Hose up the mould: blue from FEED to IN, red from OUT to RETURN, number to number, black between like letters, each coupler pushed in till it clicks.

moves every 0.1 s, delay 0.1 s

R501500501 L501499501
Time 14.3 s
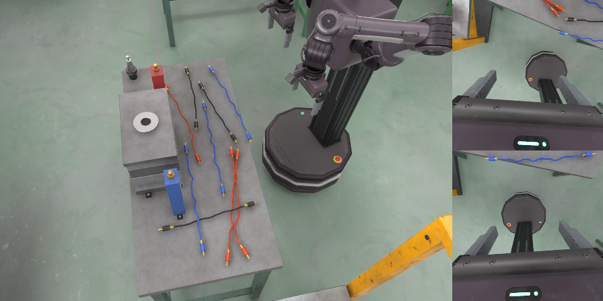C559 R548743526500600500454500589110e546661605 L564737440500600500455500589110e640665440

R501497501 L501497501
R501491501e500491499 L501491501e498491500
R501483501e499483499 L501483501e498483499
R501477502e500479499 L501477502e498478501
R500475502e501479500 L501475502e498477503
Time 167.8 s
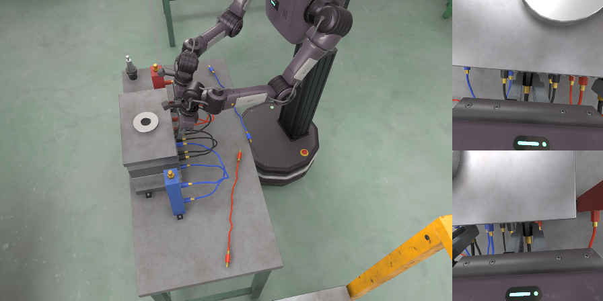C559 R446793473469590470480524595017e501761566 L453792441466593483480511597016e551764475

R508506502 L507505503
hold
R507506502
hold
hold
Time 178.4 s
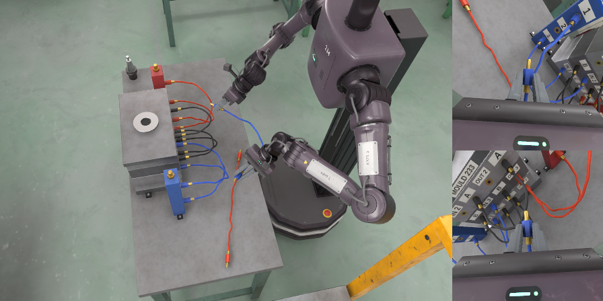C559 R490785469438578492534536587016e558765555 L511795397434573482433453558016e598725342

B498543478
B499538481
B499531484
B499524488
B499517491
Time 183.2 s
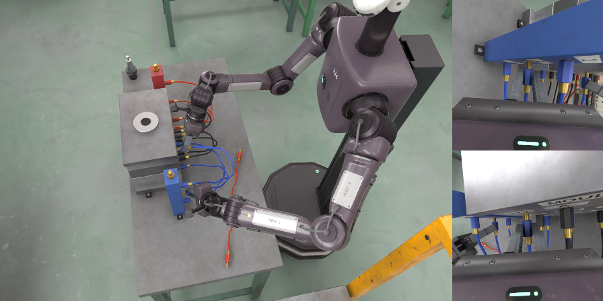C559 R459793426467582452481544588016e550763488 L466808388445563555485428568016e570735326

R478499496 L475499496
R476499496499502503500 L474499496500497503500
R474499495 L469499495
R478499496 L468499495500496504500
L469499495
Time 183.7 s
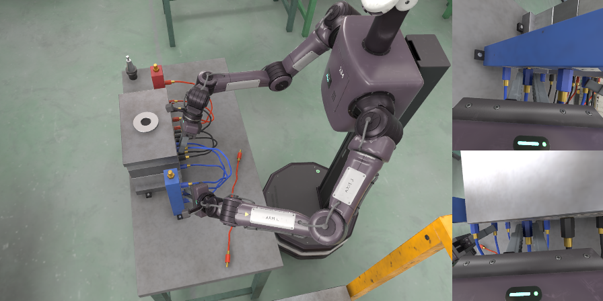C559 R456793425468582453480543588016e545759488 L463808388445563554485429568016e566737330

R475499496 L474499496
R473499495497502504500 L479499496499497503500
R483499497498502503500 L486499498
R492506499500500499500 L493506499501500499500 B500500500
hold
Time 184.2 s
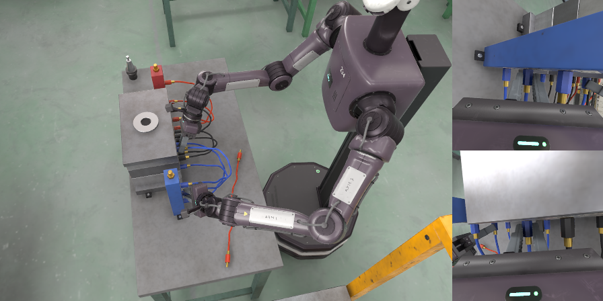C559 R456793425468582453481543588016e545759488 L463808388445564554485429569016e566737330

hold
hold
hold
R499506500499502500500 L499506502498498500500
R506506502 L506506504498497501500
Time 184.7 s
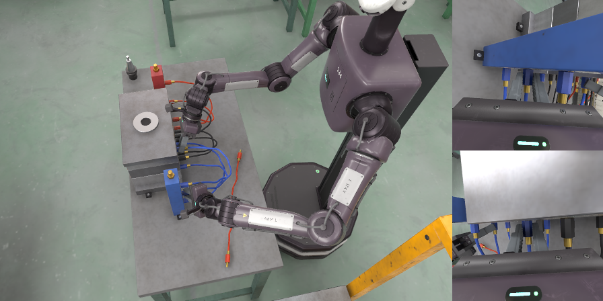C559 R456793425469582453480543588016e546759487 L463808388446563556485428567017e566737329

R507506502499501500500 L508506504
hold
R507505502
hold
hold
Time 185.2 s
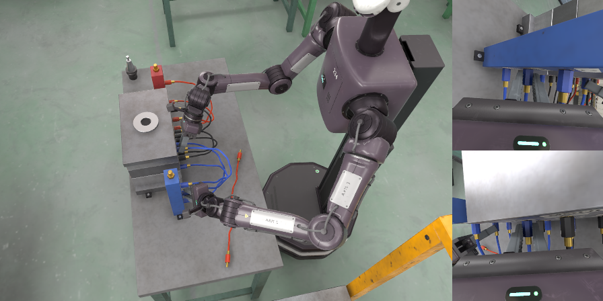C559 R456793425466581452481545587016e549762488 L463809388443562554485428568017e569736327

R507506502501500498522 L507506503499500499521
hold
hold
L508506504
hold
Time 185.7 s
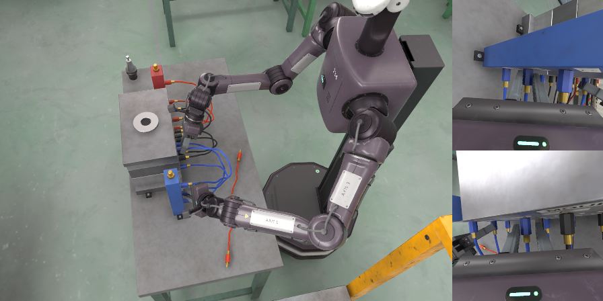C559 R458795425467581452482544588034e550763489 L464809388444563554485428568023e570737327

hold
R503496503500501502500 L503497497499499501500
R506489507499502505500 L509492493499496503500
R512483510499503506500 L517486486499494505500
R517477510499504506500 L523482477499494506500
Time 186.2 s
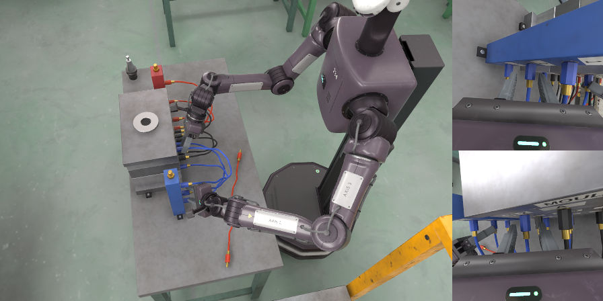C559 R459792427464580452482544588038e553765490 L466809387441562552484429568038e573736325

R519478509500505504500 L523486472498494505500
R518484509502508501500 L519496473496492503500
R517492509503513498497 L512507479493487502500
R517500510505518495500 L507517485490482501500
R519505512506522494500 L506521489488479501500e498513506
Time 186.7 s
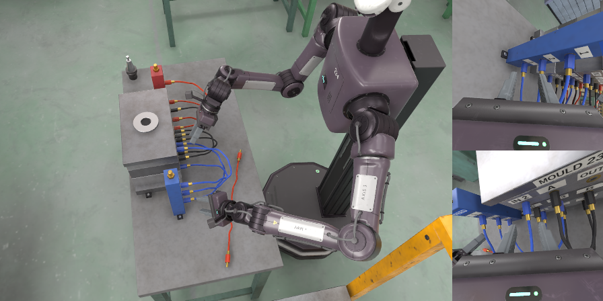C559 R468783431453579460493541591038e563770490 L477805374430561537478432570038e586728318

R522506513505524494500 L507520491487477500500
R523508513504524494500 L508517491486477498500
R524511513504525494500 L510515490486477496500
R525514514503526494500 L512512489487478495500
R525516514503526495500 L514510488488478493500
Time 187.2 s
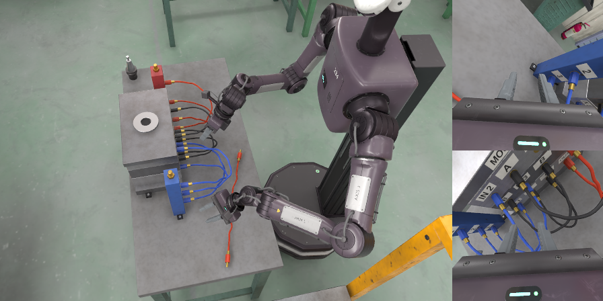C559 R480787438452587490539531587035e566772499 L481815368426566489446451569038e584738323

R527520513503527495497 L515507487489478490500
R529523513502528495500 L516505485491478488500
R532527512502529494500e504502502 L517505482494479487500
R534531510502529495500e505502498 L518506479497481487500
R534532506502529496497e504502498 L520507475501482486500
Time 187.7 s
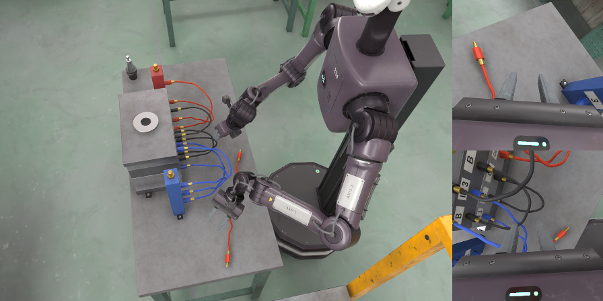C559 R495800445464591518581521555032e567772505 L489820359453574452415476547038e582750332

R533534505502530496500 L520509472504484487500
R530536503503530496500 L520510469506485488500
R526537500504530496500 L519509467509486489500
R520534499504527497500 L518509470509488491500
R514527499503521498500 L515507476508490494500
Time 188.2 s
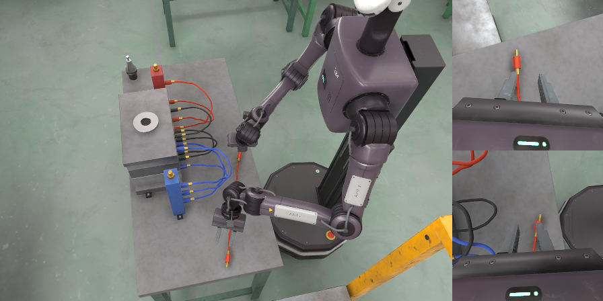C559 R512819448487591539599513503029e568773502 L500825344488586451402496517038e593766348

R508517500502513499500 L510503484505493497500
R504507500 L505500494
R501501500500501500500 L501499499
R501499501
L500499501500500500500
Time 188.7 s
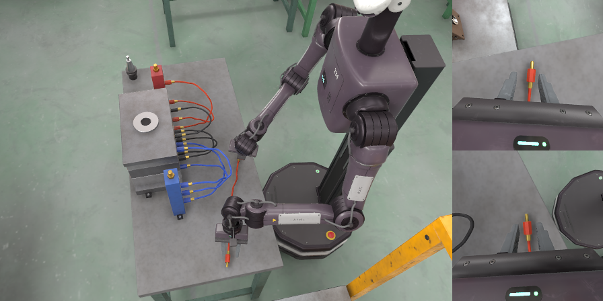C559 R516828447498590544598511482029e568773497 L505828336498590457400501507038e596769354

hold
hold
R498506500499499500500 L497504500
R495513500 L495510499500501501500
R496516500 L496514499
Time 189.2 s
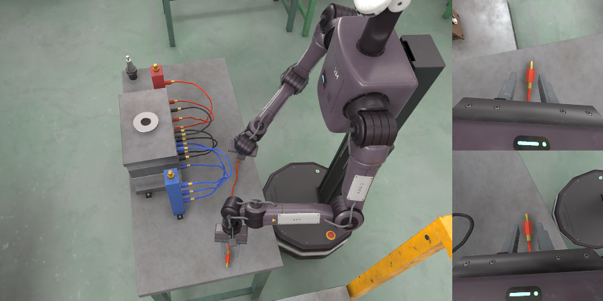C559 R515829447498590543598511482029e568773497 L504829336498591458400501507038e595769354

R498516500 L498515500
R500514500 L500514500
R501510501 L501510501
R501505501 L501505501
hold
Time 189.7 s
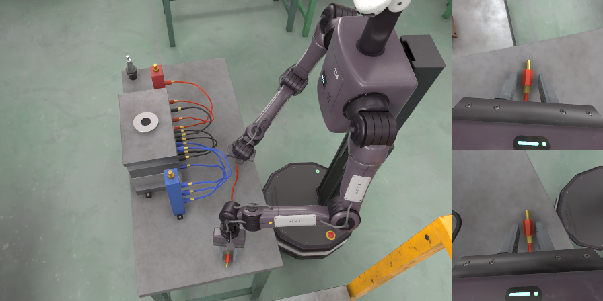C559 R514837447498590543598511483029e567772496 L503837336497591458400501508038e593769353

hold
R501499500500500500471 L500498501500500501463
hold
L501499501500500500500
hold
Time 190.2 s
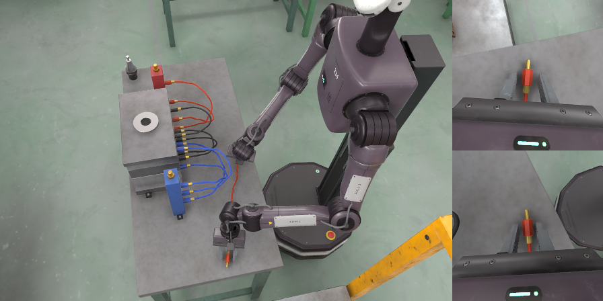C559 R514837446498590543598511483029e567772495 L503837336496591458400500508038e593769353

hold
hold
hold
hold
R502492501499499500500 L502491501500501500500
R504484502499497500500 L504483502500502500500
